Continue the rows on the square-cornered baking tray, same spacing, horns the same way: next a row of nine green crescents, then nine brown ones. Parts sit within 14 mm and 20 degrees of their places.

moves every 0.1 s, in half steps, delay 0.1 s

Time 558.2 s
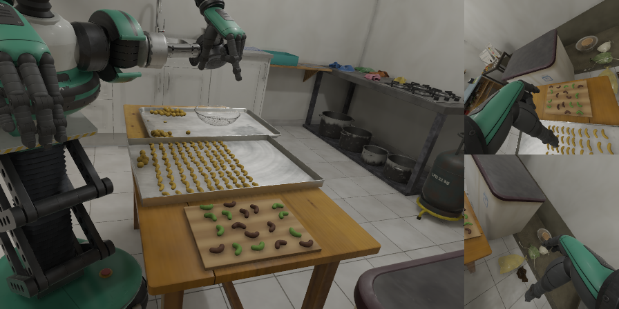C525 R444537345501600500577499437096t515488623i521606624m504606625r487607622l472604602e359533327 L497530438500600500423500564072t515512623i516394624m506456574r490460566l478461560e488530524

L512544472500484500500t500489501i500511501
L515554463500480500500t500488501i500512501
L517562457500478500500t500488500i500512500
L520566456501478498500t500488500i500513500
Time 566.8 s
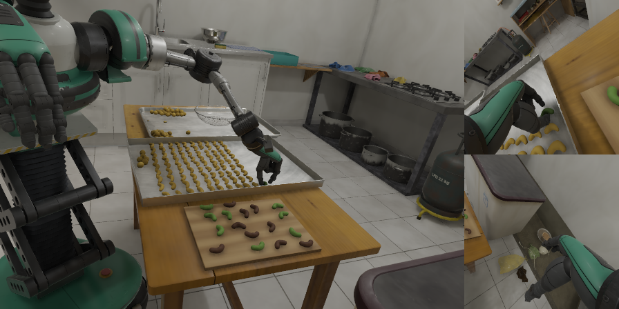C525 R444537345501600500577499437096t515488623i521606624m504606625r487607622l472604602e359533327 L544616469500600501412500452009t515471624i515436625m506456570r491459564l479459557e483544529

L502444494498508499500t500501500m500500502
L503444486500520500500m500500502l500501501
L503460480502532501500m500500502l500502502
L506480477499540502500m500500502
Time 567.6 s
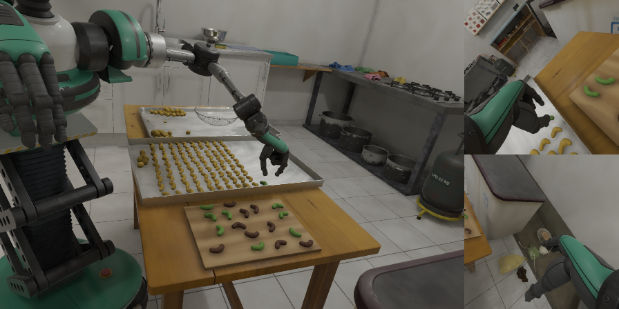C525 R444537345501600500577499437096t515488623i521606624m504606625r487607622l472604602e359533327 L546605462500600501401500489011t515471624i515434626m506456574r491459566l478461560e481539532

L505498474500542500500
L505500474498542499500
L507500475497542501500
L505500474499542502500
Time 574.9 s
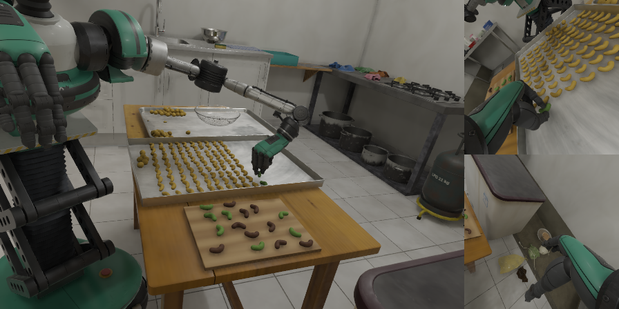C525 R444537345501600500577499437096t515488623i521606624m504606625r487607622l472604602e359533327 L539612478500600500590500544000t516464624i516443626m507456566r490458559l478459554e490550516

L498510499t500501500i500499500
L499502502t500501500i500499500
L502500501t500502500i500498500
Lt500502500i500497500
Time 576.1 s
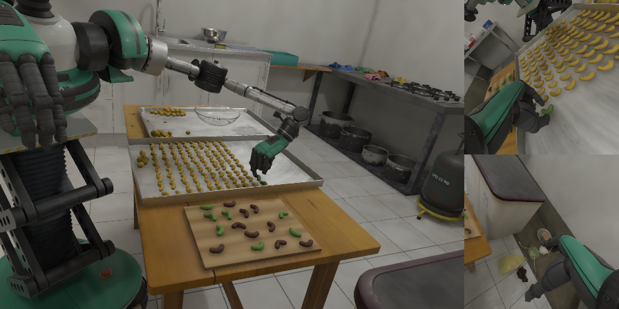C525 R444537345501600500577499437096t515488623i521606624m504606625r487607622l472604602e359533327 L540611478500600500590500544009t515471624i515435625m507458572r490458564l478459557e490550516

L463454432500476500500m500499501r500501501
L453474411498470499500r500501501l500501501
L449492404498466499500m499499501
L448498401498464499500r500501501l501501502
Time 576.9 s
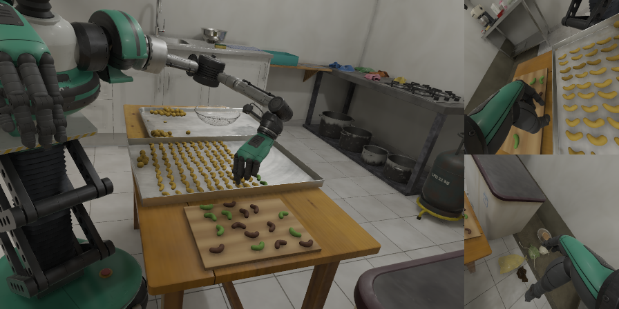C525 R444537345501600500577499437096t515488623i521606624m504606625r487607622l472604602e359533327 L522604444500600501564499577010t515471624i515434625m506457574r490460566l479461559e487547522

L448500401496468499500e509506482
L449498404496474499500
L454502414498482499500
L462504427
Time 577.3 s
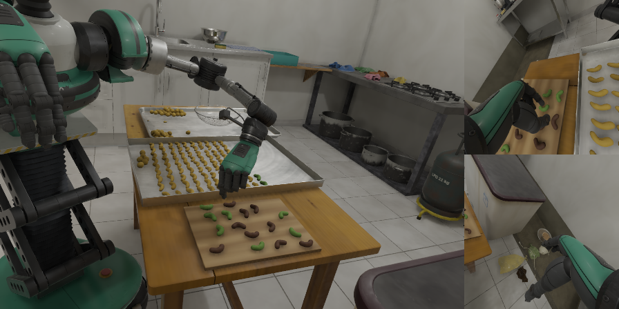C525 R444537345501600500577499437096t515488623i521606624m504606625r487607622l472604602e359533327 L511604424500600501547500588010t515471624i515434625m506457574r490460566l479461559e489549519

L472508446
L480512466
L490512481
L496508492
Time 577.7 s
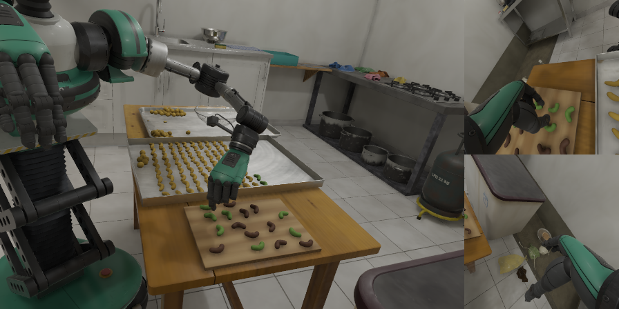C525 R444537345501600500577499437096t515488623i521606624m504606625r487607622l472604602e359533327 L506606414500600501545499589010t515471624i515434625m506457574r490460566l479461559e491552512

hold
hold
L499500502
hold
hold
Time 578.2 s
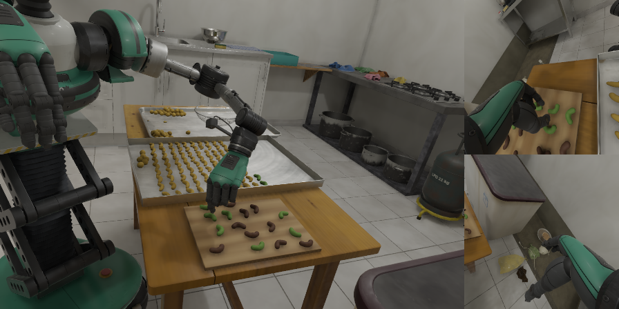C525 R444537345501600500577499437096t515488623i521606624m504606625r487607622l472604602e359533327 L506606414500600500545500589010t515471624i515434625m506457574r490460566l479461559e491553511

L489514507
L481530510
L483536511
L494530504t500499500i500503500
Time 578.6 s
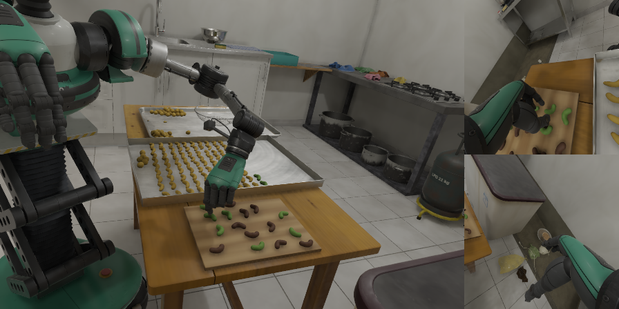C525 R444537345501600500577499437096t515488623i521606624m504606625r487607622l472604602e359533327 L504609415500600501545500589010t515471624i515434625m506457574r490460566l479461559e490554513

L499522502t500496500i500505500
L498516499i500505500
L498510499i500505500
Lt499497500i500505500
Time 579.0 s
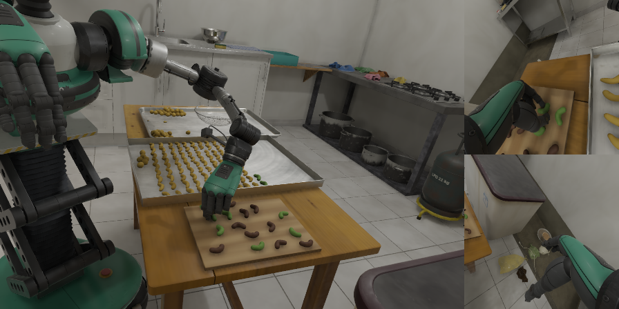C525 R444537345501600500577499437096t515488623i521606624m504606625r487607622l472604602e359533327 L503614415500600500545500590006t516468624i515438626m506457574r490460566l479461559e490555513

L501508503i501505500
Lt500497501i501506500
Lt500496500i501507499
Lt500499500i500504499
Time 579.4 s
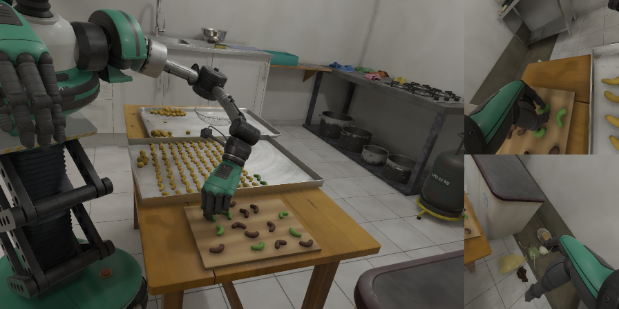C525 R444537345501600500577499437096t515488623i521606624m504606625r487607622l472604602e359533327 L503614415500600500545501589002t515466624i516441626m506457575r490460566l479461559e490555513

L501508504t501495498i501508497m500500498r500500498l500500499
L502504505m500500497r500500497l500500497
L502494505t501494498i502510497l501500497
L502480505m500500497r500500497
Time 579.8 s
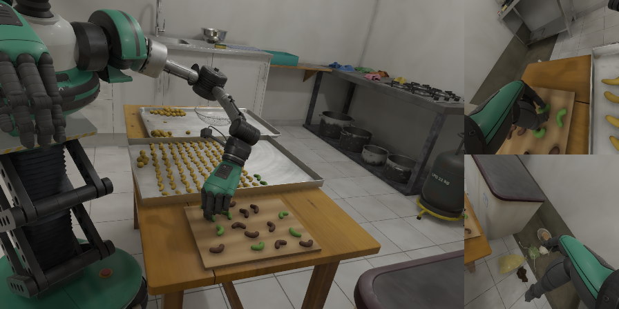C525 R444537345501600500577499437096t515488623i521606624m504606625r487607622l472604602e359533327 L503614415500600500545501589001t515465624i516442626m506457574r490460565l479461559e490555513

L500470500t500494498i501508498m500500497r500500497l501499498
L498472499i501506498m500500497
L500484500m500500497r500499498l500499498
hold
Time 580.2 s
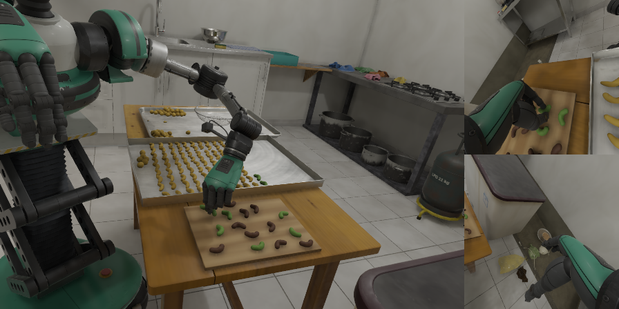C525 R444537345501600500577499437096t515488623i521606624m504606625r487607622l472604602e359533327 L503610416500600500545500589000t514465624i516444626m506457569r490460561l479460555e490554514

hold
Lt502494499m500499498r499499499l500500499
hold
L502490507
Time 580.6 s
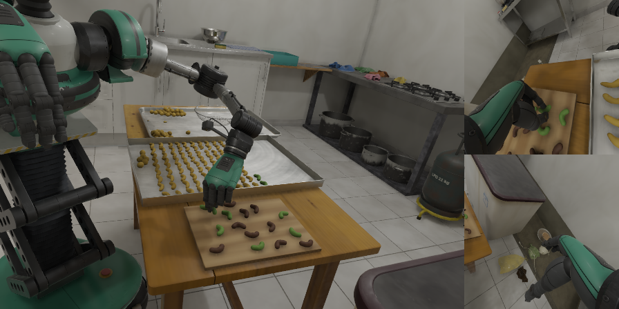C525 R444537345501600500577499437096t515488623i521606624m504606625r487607622l472604602e359533327 L504609416500600500545500589000t514465624i517444626m506456567r490459560l479460554e490554514

L510474520500504500500
L523468548500510500500
L536476578500518500500e490466541
L545490601500522500500
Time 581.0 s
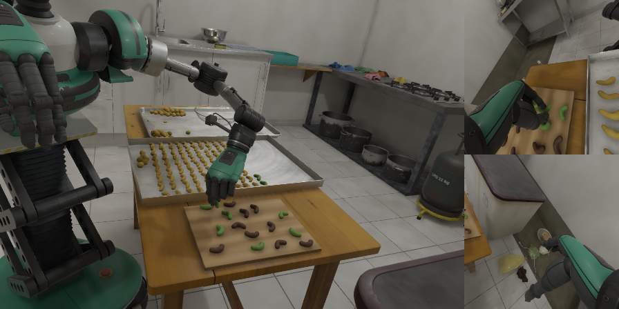C525 R444537345501600500577499437096t515488623i521606624m504606625r487607622l472604602e359533327 L505605420500600500548500588000t515465624i517444626m506455566r490459559l479460554e489551516

L549496608500526500500
L550500611501526503500
L550500611501526503500
L550502611502526501500
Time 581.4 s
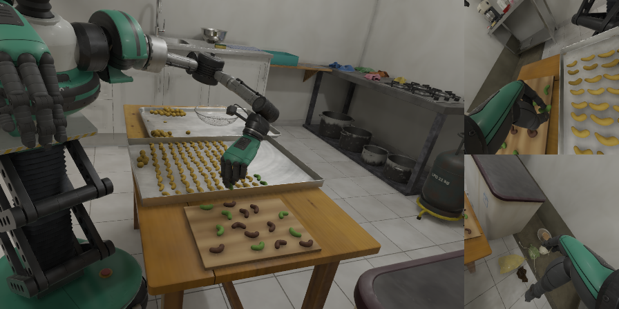C525 R444537345501600500577499437096t515488623i521606624m504606625r487607622l472604602e359534327 L515603441501600499561500579000t515465624i517444626m506455566r490459559l479460554e486545525

L550500611502526501500
L550502611504524501500t502493498
L548500610504524501500
L549504608502522501500
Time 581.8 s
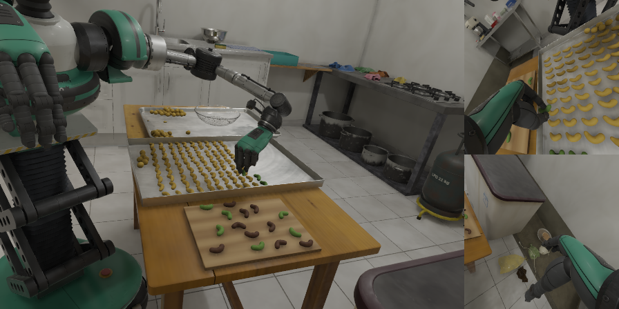C525 R444537345501600500577499437096t515488623i521606624m504606625r487607622l472604602e359534327 L524603460500600499573500568000t515465624i517444626m506455566r490459559l479460554e484542529

L548510606502514501500
L539526588
L524544559
L511554529
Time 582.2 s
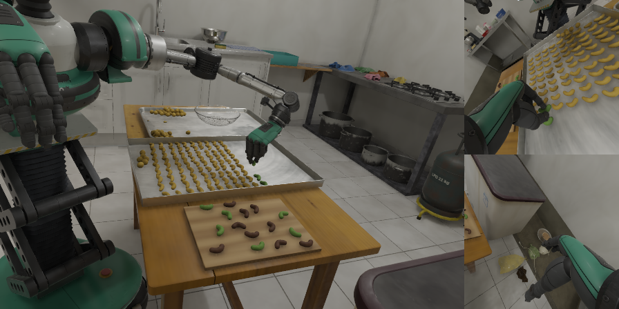C525 R444537345501600500577499437096t515488623i521606624m504606625r487607622l472604602e359534327 L534605483500600499581500559000t515465624i517444626m506455566r490459559l479460554e484542529

L503546510
L501530503t501497499i500503499
L500516500t500501500i500501500
Li500499500
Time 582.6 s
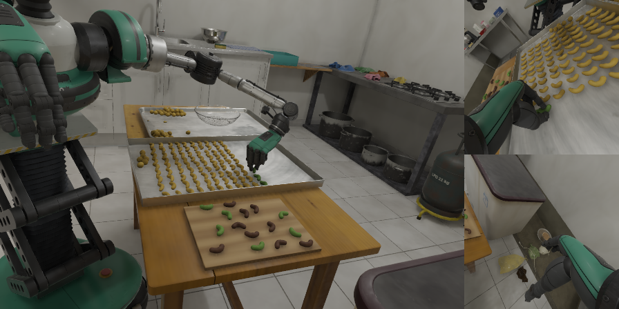C525 R444537345501600500577499437096t515488623i521606624m504606625r487607622l472604602e359534327 L536614487500600500581500559000t515465624i517444626m506455566r490459559l479460554e484546527

L502502501t500501500i500498500
Lt500502500i500497500
Lt500503500i500497500
Lt500504500i499494500m500500502r500500502l500500502
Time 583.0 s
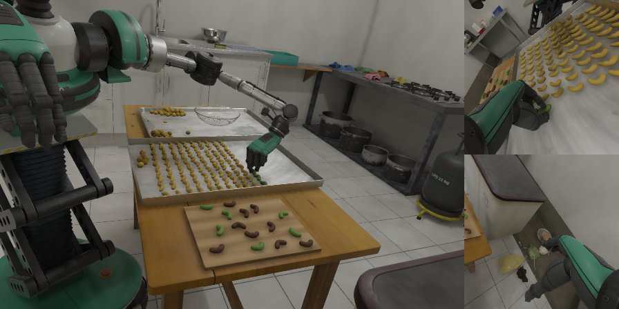C525 R444537345501600500577499437096t515488623i521606624m504606625r487607622l472604602e359534327 L536616487500600500581500559002t515466624i517443626m506455566r490459559l479460554e485546527

Lt500502500r500501504l500500503
Lm500502505r500501505l500500503
L499494502t500501500i499498500r500501504
L500474500t500502500i499498500m500500505r500500502l500500502
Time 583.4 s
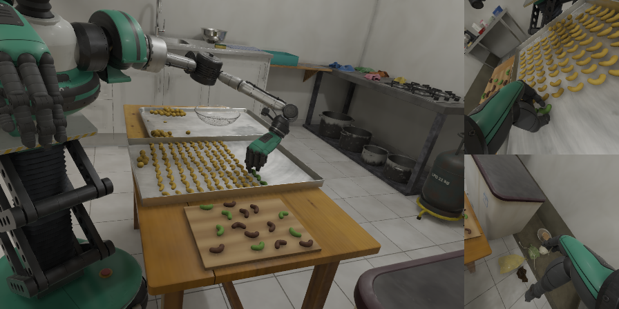C525 R444537345501600500577499437096t515488623i521606624m504606625r487607622l472604602e359534327 L536616487500600500581499559008t515470624i516437626m506456569r490460563l478460556e485546527

L498452493500502500500m500500502r500500502e500478506
L490442463500508500500m500500502
L478448429500514500500m500500502
L471468401499520502500l501501501
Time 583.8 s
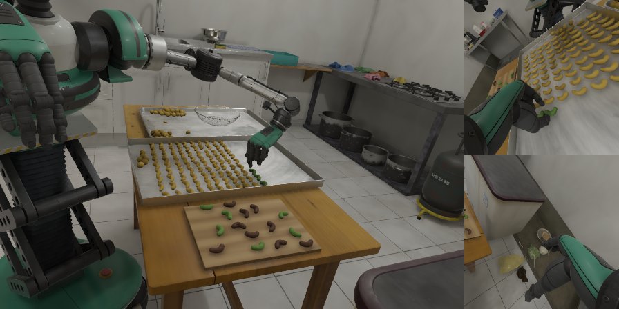C525 R444537345501600500577499437096t515488623i521606624m504606625r487607622l472604602e359533327 L535608485501600500582499558010t515472624i515435626m506457573r490460566l478460558e484543528

L469486389499522502500
L467498384500522500500
L467500384500522500500
L467498384500522500500l500500501e526524431
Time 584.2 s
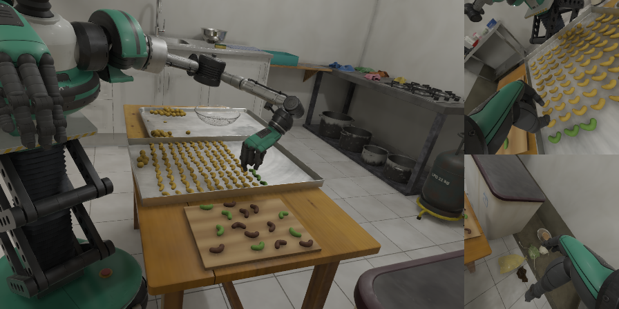C525 R444537345501600500577499437096t515488623i521606624m504606625r487607622l472604602e359533327 L529604464500600501589500545011t515472624i515435626m506457574r490460566l479461559e488547520

L467498384498522499500e527520425
L466500386498522499500
L464500386500524500500
L464500386500524500500
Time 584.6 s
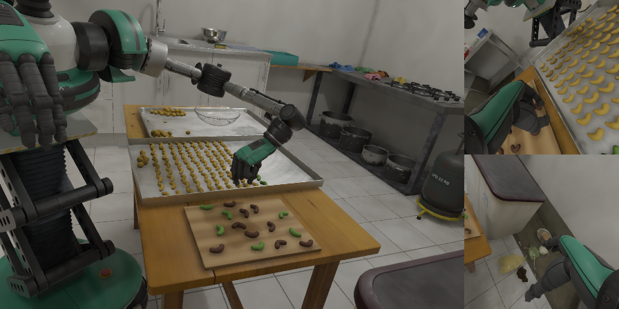C525 R444537345501600500577499437096t515488623i521606624m504606625r487607622l472604602e359533327 L522604440500600500595500530011t515472624i515435626m506457574r490460566l478461560e493552505

L466500386500522500500
L467500389498520499500
L468498391498516499500e497498399
L471502407498510499500e495496413
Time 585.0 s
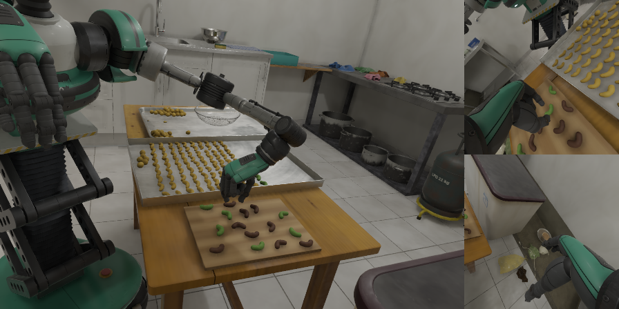C525 R444537345501600500577499437096t515488623i521606624m504606625r487607622l472604602e359533327 L516604417500600501599500515011t515472624i515435626m506457574r490460566l478461560e495555484

L476506424e490496431
L482512449
L490512469
L496510486
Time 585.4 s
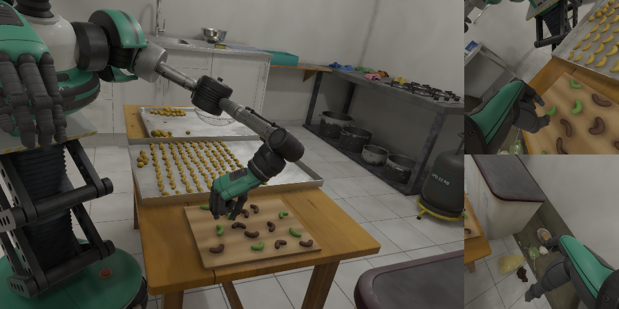C525 R444537345501600500577499437096t515488623i521606624m504606625r487607622l472604602e359533327 L511605401500600500599500510011t515472624i515435626m506457574r490460566l478461560e494555469

L499506496
hold
hold
hold
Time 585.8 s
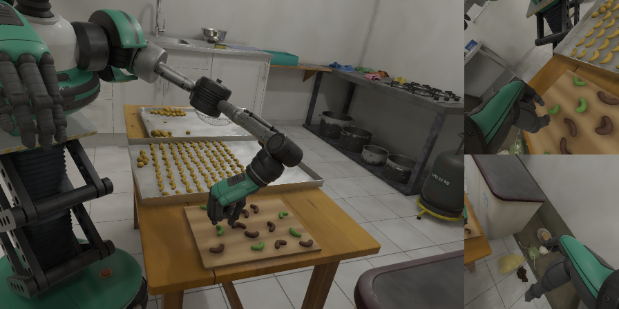C525 R444537345501600500577499437096t515488623i521606624m504606625r487607622l472604602e359533327 L511607399500600500599500511011t515472624i515435626m506457574r490460566l478461560e493555468

hold
L500514511
L500530519
L500536519
L499530508t500497500i500504500
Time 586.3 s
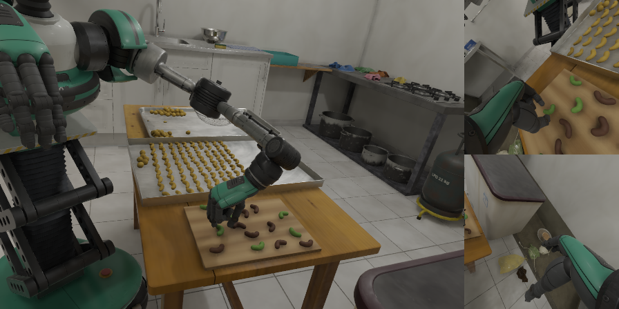C525 R444537345501600500577499437096t515488623i521606624m504606625r487607622l472604602e359533327 L510611401500600500599500510011t515472624i515435626m506457574r490460566l478461560e493556469

L499520502t500495500i501507500
L500516500t500495500
L500510500t500495500i501507500
Lt500496500i501508499
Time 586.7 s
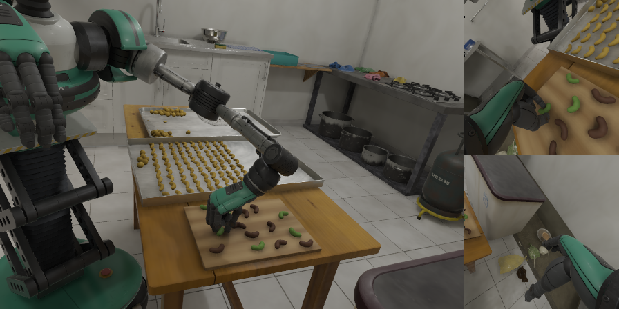C525 R444537345501600500577499437096t515488623i521606624m504606625r487607622l472604602e359533327 L510614402500600499599500511004t515467624i516439626m506457574r490460566l478461560e492558470

Lt500496500i501508499
Lt500498499i500506498
Lt500494498i501510497m500500498r500500498l501500498
Lm500500497r500500497
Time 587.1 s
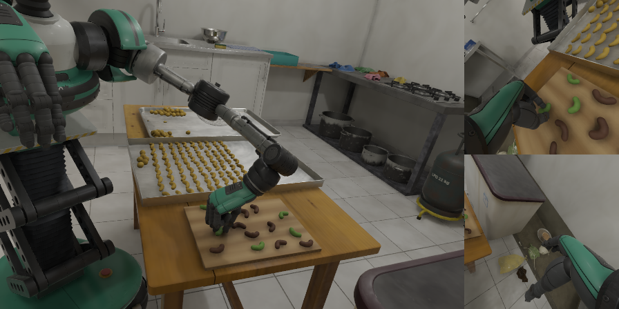C525 R443537345501600500577499437096t515488623i521606624m504606625r487607622l472604602e359533327 L510614402499600500599501510001t515465625i516441627m506457574r490460566l478461560e492558469

Lm500500497l501500497
L506506502t501495499m500500497r500500497
L506494502m500500497r500500497l500500498
L504482501i502510497m500500497r500500497l500500498
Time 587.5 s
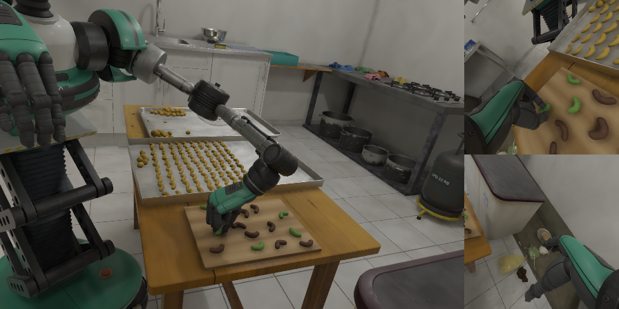C525 R444537345501600500577499437096t515488623i521606624m504606625r487607622l472604602e359533327 L510614402499600500599501511000t515464624i516442627m506456571r490460563l479461557e492558469

L502472501
L500472500m500500497r500499498l500499498
hold
L498494499
